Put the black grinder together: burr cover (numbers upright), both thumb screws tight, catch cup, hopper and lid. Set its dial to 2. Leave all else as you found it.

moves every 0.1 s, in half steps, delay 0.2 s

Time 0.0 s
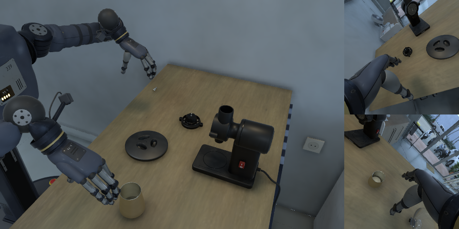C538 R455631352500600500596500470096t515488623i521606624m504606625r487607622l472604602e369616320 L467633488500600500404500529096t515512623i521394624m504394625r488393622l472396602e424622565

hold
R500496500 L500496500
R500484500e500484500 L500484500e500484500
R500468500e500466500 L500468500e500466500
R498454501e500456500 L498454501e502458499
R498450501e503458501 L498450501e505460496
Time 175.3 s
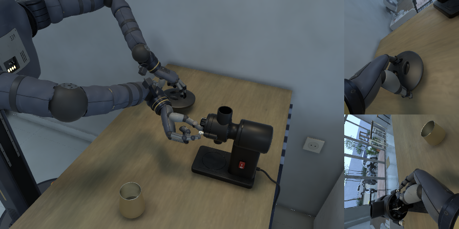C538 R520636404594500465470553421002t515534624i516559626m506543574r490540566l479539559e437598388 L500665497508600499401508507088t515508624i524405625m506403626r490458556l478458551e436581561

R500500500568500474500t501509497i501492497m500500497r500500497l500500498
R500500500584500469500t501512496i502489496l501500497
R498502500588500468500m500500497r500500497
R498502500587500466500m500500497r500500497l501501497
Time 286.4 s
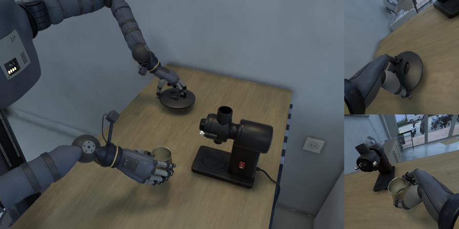C538 R493651391552562559575500434061t514511625i521589627m504585626r488584621l472586609e386624329 L500665497508600499401508507088t513508624i523406626m505404626r490458556l478458551e435582561

R531508523500536500500e548540567
R532508523498536500500e549534570
R537508524498534498500e549524572
R539508526500528498500
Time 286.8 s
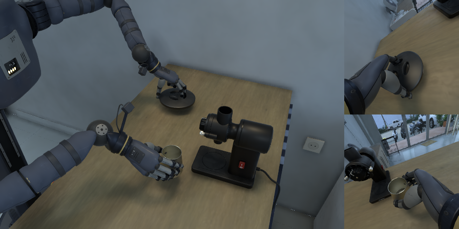C538 R500653395566561543554500416061t514511625i521589627m504585626r488584621l472586609e396634342 L500665497508600499401508507088t513508624i523406626m505404626r490458556l478458551e435582561

R540506521500518500500 Lt502479503
R540504517
R528504511500502500500
R513502504
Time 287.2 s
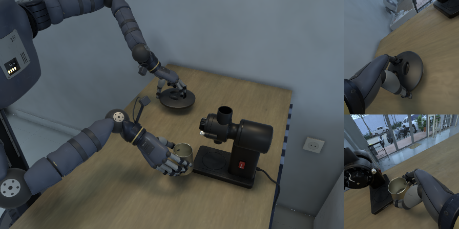C538 R509655399574561528536499407061t514511625i521589627m504585626r488584621l472586609e405637356 L500665497508600499401508507088t514508624i523406626m505404626r490458556l478458551e435581561

R502498500
hold
hold
hold
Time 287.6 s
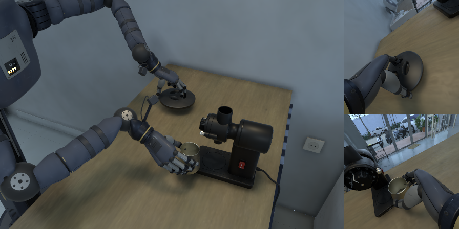C538 R513655400574561527535499406061t514511625i521589627m504585626r488584621l472586609e408637360 L500665497508600499401508507088t514508624i523406626m505404626r490458556l478458551e435581561

R514502508
R529504515498498498500
R538504520
R538502520500500498500
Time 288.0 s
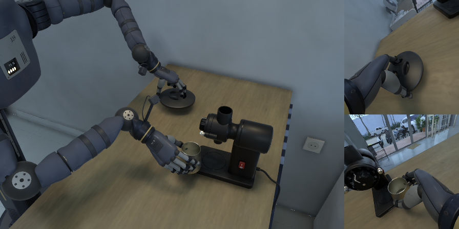C538 R515656401574561527535499406061t514511625i521589627m504585626r488584621l472586609e409637361 L500665496508600499401508507088t514508624i523406626m505404626r490458556l478458551e435581561

R536500518500500498500e527486526
R535500514
R537498514
R537498514 Lt500479503
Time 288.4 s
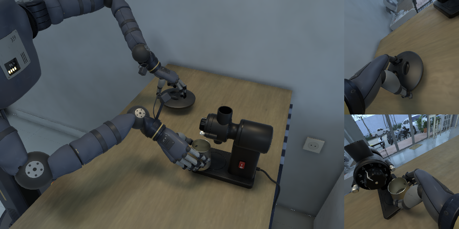C538 R524656405575561527536498407061t514511625i521589627m504585626r488584621l472586609e414635367 L500665497508600499401508507088t514508624i523406626m505404626r490458556l478458551e435581561

R535498514
R531500513
R524500510
R515500505
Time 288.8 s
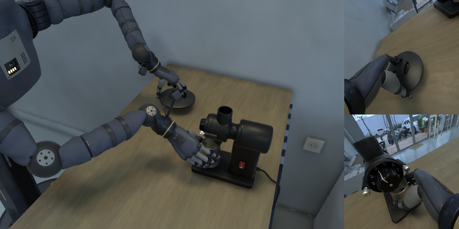C538 R532656409575561527536498407061t514511625i521589627m504585626r488584621l472586609e419632374 L500665497508600499401508507088t514508624i523406626m505404626r490458556l478458551e435582561

R509502503
R502506502
R500504500
hold
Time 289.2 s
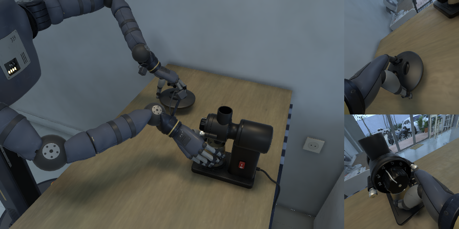C538 R535657410575561527536498407061t514511625i521589627m504585626r488584621l472586609e422630378 L500665497508600499401508507088t514508624i523406626m505404626r490458556l478458551e435582561

hold
Rt500511499m501489498l500499500
Rt500504500m500496500l500499500
Rt500499500i500501500m500501500r500501500l500501500
Rt500498500i500503500m500502500r500503500l500503500
Rt500497500i500504501m500503500r500504500
Rt500496500i500504500m500504500r500505500l501502500
Rt500485500i500509499m500513500r500513500l500510496
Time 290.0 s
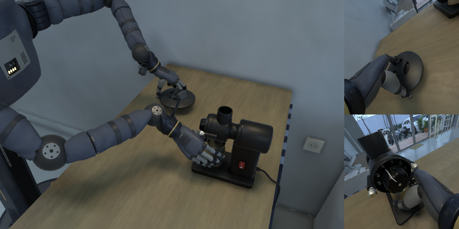C538 R535657410575561527536498407066t515509625i521591627m504588626r488586622l472588609e422630378 L500665497508600499401508507088t514508624i523406626m505404626r490458556l478458551e435582561

Ri500510498r500512500l500510496
Ri500509497r500509500l500509496
Ri500503499m500502499l500503499
Ri500499500l500501500
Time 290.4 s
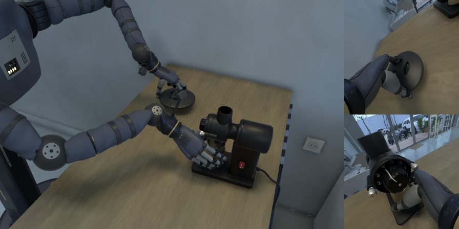C538 R535657410575561527536498407091t514494625i521602625m504600626r488599622l472597606e422630378 L500665497508600499401508507088t514508624i523406626m505404626r490458556l478458551e435582561

Ri500499500l500501500
hold
hold
hold
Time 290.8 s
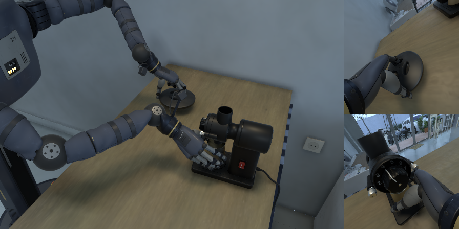C538 R535657410575561527536498407090t514493625i520597627m504600625r488600622l472599605e422630378 L500665497508600499401508507088t514508624i523406626m505404626r490458556l478458551e435582561

R498500498 Lt499479503
R494500499
R487500494
R476500490
R461500485e477514461
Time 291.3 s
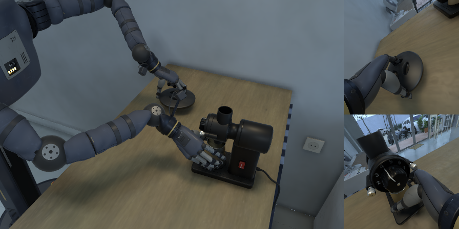C538 R534657410575561527536498407090t515493625i520596627m504600625r488600622l472599605e422631378 L500665497508600499401508507088t513508624i523406626m505404626r490458556l478458551e435582561

R448500481e469516453
R437498475e460520446
R430494472e455520443
R435484475e460514448 Lt501480503
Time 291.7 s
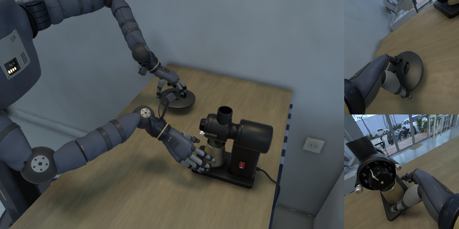C538 R525657406575561527536498407090t515493625i520596627m504600625r488600622l472599605e417634370 L500665497508600499401508507088t513508624i523406626m505404626r490458556l478458551e435581561

R446478479e468506459
R470484489
hold
hold
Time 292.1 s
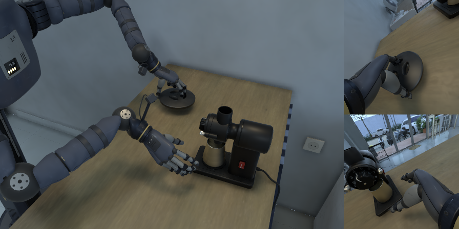C538 R512654401575561527536498407090t515493625i520596627m504600625r488600622l472599605e408637359 L500665497508600499401508507088t513508624i523406626m505404626r490458556l478458551e435581561

R502498500 Lt502479503
hold
Ri501506498r500499500
R498500500t501498499i502507498m501502500r500481499l500493503
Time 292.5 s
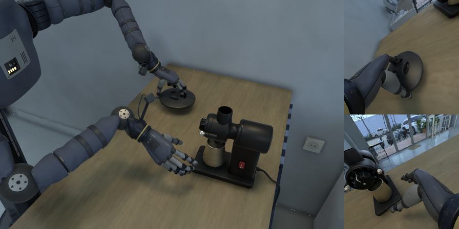C538 R512654401575561527536498407090t515493625i520596627m504600625r488600622l472599605e408637358 L500665497508600499401508507088t513508624i523406626m505404626r490458556l478458551e435581561

Rt501496499i503509497m502504500r501451483l503468503
Rt500495498i502509497m502505500r502445458l507443482
Rt500496499i502507498m502504500r502465451l506450456
Ri501506498r502488467l503477453
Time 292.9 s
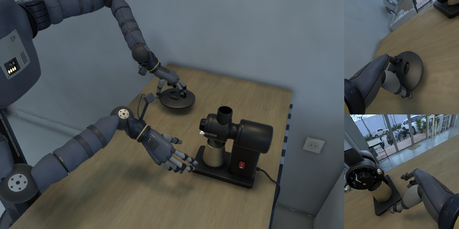C538 R512654401575561527536498407096t515490624i523599626m505603625r488563613l474576610e408637358 L500665497508600499401508507088t514508624i523406626m505404626r490458556l478458551e435581561

Rl500497475
Rr500500497l500502492
R495498495t500504501i500496500m500496500r500500495l500501497
R465496472490496502500t500512501i500489500m500488500
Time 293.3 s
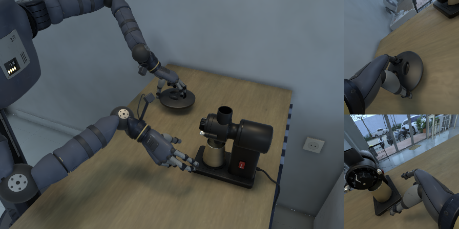C538 R512654401575561527536498407096t515487623i524604625m507606625r490540571l479538562e408637358 L500665497508600499401508507088t514508624i523406626m505404626r490458556l478458551e435581561

R434492447480494504500t500512501m500488500
R417490434476492504500t500513500i500494499m500488500e441486419
R415492432476492504500t500512500i500491499m500488500e437476418
R417492434476492504500t500513500i500488500m500488500e431472421
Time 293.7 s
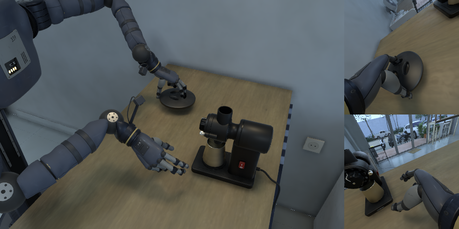C538 R502653393573564524539490408079t515499624i523592626m506595625r490540566l478539560e402637351 L500665497508600499401508507088t514508624i523406626m505404626r490458556l478458551e435581561

R417492435476492504500t500506500i500489500m500489500e428466426
R417492434476492504500t500504500i500495500m500495500e424458428
R417492434476492504500t500503500i500497500m500497500e421452433
R415492434476492504500t500499500i501500500m500499500e418444439
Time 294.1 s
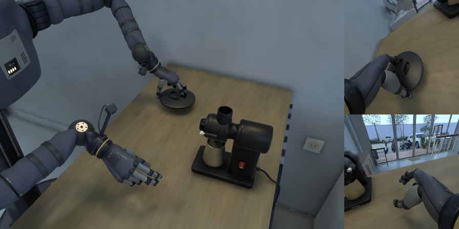C538 R484651378570570516545475414054t515512624i523580626m506580625r490540566l478539560e388631334 L500665497508600499401508507088t514508624i523406626m505404626r490458556l478458551e435581561

R415492434476492504500t500504500i500497500m500497500e417434444
R417492435476492504500t500502500i500499500m500499500e416424448
R417492435476492504500t500506500i500497500m500497500
R417492435476492504500t500501500i500501500m500501500
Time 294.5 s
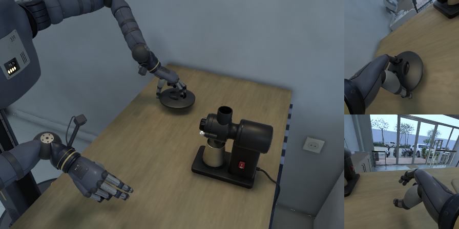C538 R465649363567574507551462423049t515514624i524578625m506578625r490540566l478539560e370618321 L500665496508600499401508507088t514508624i523406626m505404626r490458556l478458551e435581561

R417492435476492504500i500501500
R417492435476492504500
R417492435476492504500
R417494435476492504500
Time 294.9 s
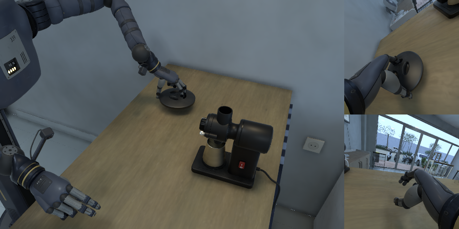C538 R447647349565576497556450434047t515516624i524578625m506578625r490540566l478539560e352598313 L500665496508600499401508507088t514508624i523406626m505404626r490458556l478458551e435581561

R417494435476492504500
R419492433476494504500
R419492433476494504500
R417494434476492504500
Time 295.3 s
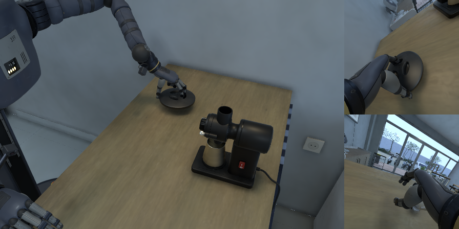C538 R429646334563577487561441448047t515516624i524578625m506578625r490540566l478539560e341573313 L500665497508600499401508507088t514508624i523406626m505404626r490458556l478458551e435581561

R417494435476492504500
R417494435476492504500
R422494439478494504500
R451496462486496502500
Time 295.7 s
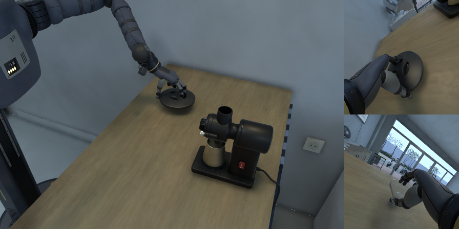C538 R411644320562575477566435462047t515516624i524578625m506578625r490540566l478539560e337555318 L500665497508600499401508507088t514508624i523406626m505404626r490458556l478458551e435581561

hold
hold
hold
R500500500
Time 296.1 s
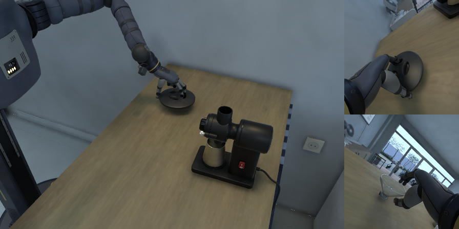C538 R403643313561574473568433470047t515516624i524578625m506578625r490540566l478539560e337550321 L500665497508600499401508507088t514508624i523406626m505404626r490458556l478458551e435581561

hold
R507510495t500505500i500495500m500495500
R523526490
R532538486i500495500m500495500
R532538484t500501500i500499500m500499500
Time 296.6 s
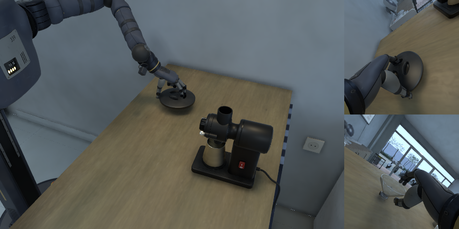C538 R403644312561574473568433470046t515517624i524577625m506577625r490540566l478539560e337551320 L500665497508600499401508507088t514508624i523406626m505404626r490458556l478458551e435581561

R528534487t500506499i500496499m500497499r500500499l500500499
R525530490t500501500i500498500m500499500r499500500l501500500
R521526492t500507499i500495499m500496499r500501499l501500499
R519522493t500501500i500500501m500499500r500501500l500500501
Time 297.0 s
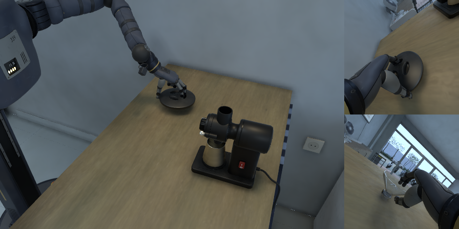C538 R410652309561574473568433470036t515521624i524572625m506573625r490540566l478539559e338560316 L500665496508600499401508507088t514508624i523406626m505404626r490458556l478458551e435581561

R513516494t500499500i500501500r500500501
Rm500501501r500500501
Ri500501500
hold
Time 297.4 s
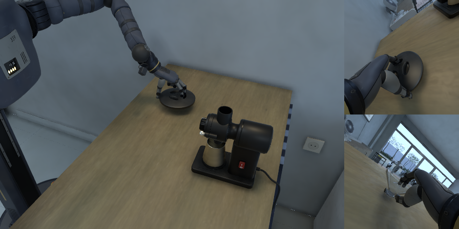C538 R414657308561574473568433470030t515525624i524570625m506570625r490540566l479539560e339566315 L500665497508600499401508507088t514508624i523406626m505404626r490458556l478458551e435581561

hold
Rt500504500i500495500m500495500
hold
Ri500495500m500494500
Rt500503501i500495500m500494500
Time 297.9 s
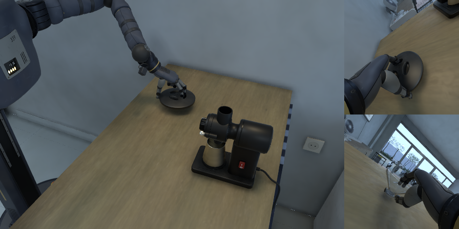C538 R414657308561574473568433470029t515525624i524569625m506569626r490540566l478539560e339566315 L500665497508600499401508507088t514508624i523406626m505404626r490458556l478458551e435581561

Ri500495500m500494500
Rt500504500i500495500m500494500
Rt500506500i500495500m500494500
Rt500506500i500495500m500494500
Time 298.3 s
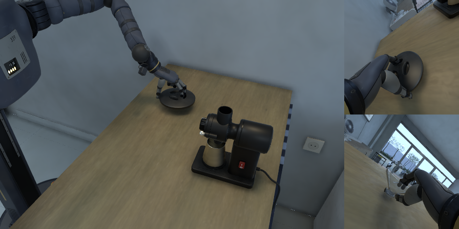C538 R414657308561574473568433470019t515528625i524563626m506561626r490540566l478539560e339566315 L500665497508600499401508507088t514508624i523406626m505404626r490458556l478458551e435581561

Rt499505500i500494500m500494500
Rt499506500i500494500m500494500
Rt500506500i500494500
Rt500506499i500495499m500500499
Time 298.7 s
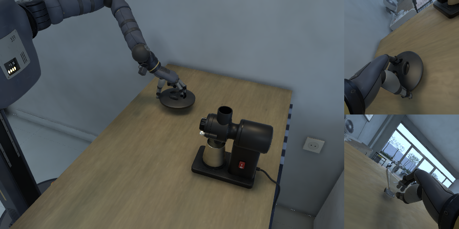C538 R414657308561574473568433470005t515535625i524556626m506554626r490540566l478539560e339566315 L500665497508600499401508507088t514508624i523406626m505404626r490458556l478458551e435581561

Rt501509497i499495498m499494497l501500499
Rt503525488i497488494m498486492r500500497l501500498
Rt506538478i495481490m498478487l501500497
Rt507542474i494480489m498478485r500500497
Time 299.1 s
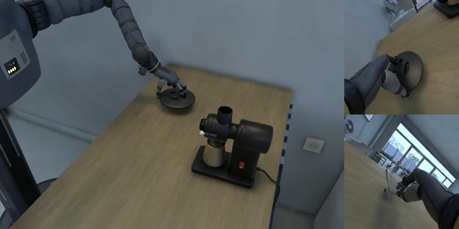C538 R414657308561574473568433470000t515538625i524552625m506553626r490540566l479539560e339566315 L500665497508600499401508507088t514508624i523406626m505404626r490458556l478458551e435581561

Rm498478486r500500497l500500497
R500496500i496480489r500500497
R500488500t506540475r500500497l500500498
R498478500r500500497l500501498
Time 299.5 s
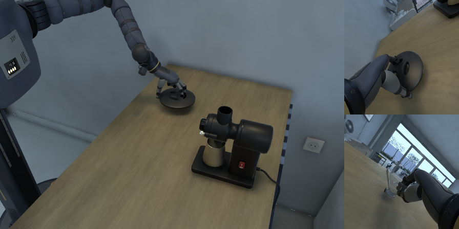C538 R414657308561574473568433470000t515540624i523551625m506552625r490540562l479540556e339566315 L500665497508600499401508507088t514508624i523406626m505404626r490458556l478458551e435581561

R498472500
R500462500r500501497l500501498
R500452500
R500452500t506539476m497477485l500501498
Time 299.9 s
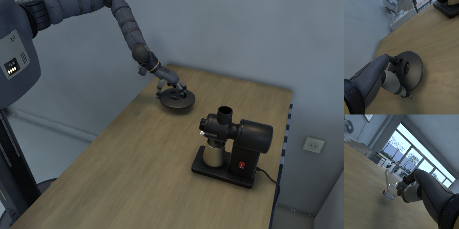C538 R414653308561574473568433470000t515540623i523552625m506552626r491540559l479540554e338563316 L500665496508600499401508507088t514508624i523406626m505404626r490458556l478458551e435581561

R500458500r499501499
R500470500
hold
Rr500502499
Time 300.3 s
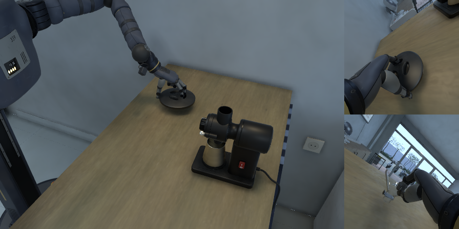C538 R414643307561574473568433470000t515540623i523552625m507552626r490541557l478542551e336553319 L500665497508600499401508507088t514508624i523406626m505404626r490458556l478458551e435581561

hold
hold
R515472516500498498500
R532446531500496498500
R549446546500494500500
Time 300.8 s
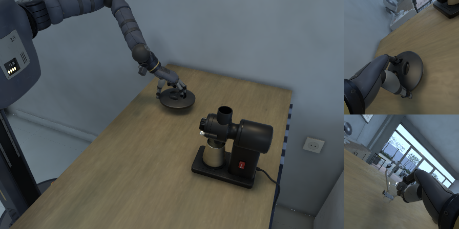C538 R414642307561574473568433470000t515540623i523552625m507552626r490543556l478542551e336552320 L500665496508600499401508507088t514508624i523406626m505404626r490458556l478458551e435581561

R561458558500492500500
R568466561500492500500
R567468559500492500500
R565468557500492500500 Lt500480503
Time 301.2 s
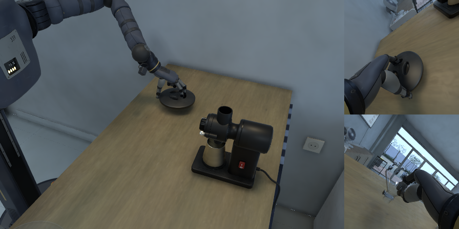C538 R424632317562574475569433472000t515540623i523552625m507552626r490543556l478542551e334548322 L500665497508600499401508507088t514508624i523406626m505404626r490458556l478458551e435581561

R565466559500490498500
R566466561500490498500e525534481
R566466561500492500500
R565468559500492500500
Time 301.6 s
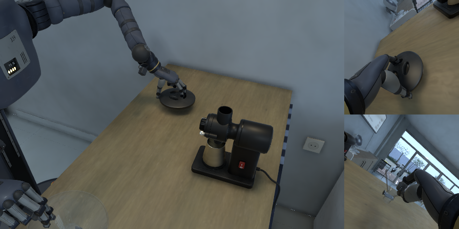C538 R439625330564574479571433477000t515540623i523552625m507552626r490543556l478542551e337553319 L500665496508600499401508507088t514508624i523406626m505404626r490458556l478458551e435581561

R565466559500490498500
R563468556500492498500i495480490m497477484
R557470549500494498500
R557470547500494498500e543688501
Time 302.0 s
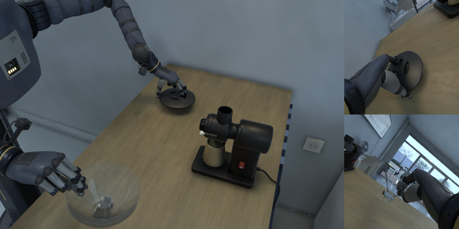C538 R453619343564575483572433481000t515540623i523552625m507552626r490543556l478542551e343566314 L500665497508600499401508507088t513508624i523406626m505404626r490458556l478458551e435582561

R560468552500492498500e570674518
R565468559500490498500
R568468563500490500500
R568466563500490500500
